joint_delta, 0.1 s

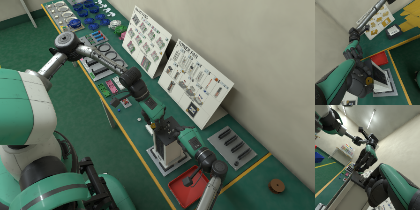R joints 74 64 -73 90 164 -64 -92, 482 -142 241, 0 71 -70, 0 70 71, 0, tips 21 44 80, 17 48 124, 6 43 75, -10 40 66, -22 39 59. L joints 110 32 -93 107 99 -54 4, 433 -61 256, 0 0 -100, -31 95 0, 25, tips 15 -27 124, 24 -66 125, 6 -67 125, -10 -43 56, -22 -42 51. Torso joints 248. Base. Camera 214 -474 985, 31 53 -79, 84 -55 -4

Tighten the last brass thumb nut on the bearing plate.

R497499498496498499497500t500500500i502489495m500500500r500500500l500500500 L570487444557343494862498t501498499i500500500m500500500r500500500l501501501 B500500500
